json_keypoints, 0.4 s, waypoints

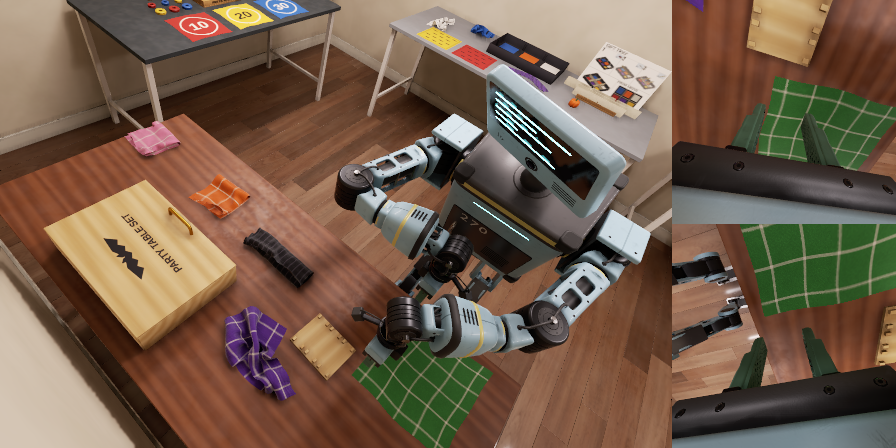R 371 -35 146, 0 0 -100, 100 0 0, 44. L 609 -31 149, 1 -1 -100, -100 -1 -1, 44. Base. Camera 1012 -21 1005, -57 -31 -76, -65 74 19
{"right": {"points": [371.2, -34.4, 265.7, 339.6, -34.6, 145.7, 403.2, -34.6, 145.8]}, "left": {"points": [607.7, -29.6, 269.4, 576.5, -31.5, 149.1, 640.8, -30.6, 149.6]}, "base": [0.0, 0.0, 0.000]}

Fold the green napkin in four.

{"right": {"points": [360.7, -30.2, 133.2, 328.5, -32.5, 13.3, 392.1, -30.8, 13.0]}, "left": {"points": [602.3, -30.4, 133.4, 570.2, -31.5, 13.4, 634.4, -29.5, 13.4]}, "base": [-0.1, 0.1, 0.000]}
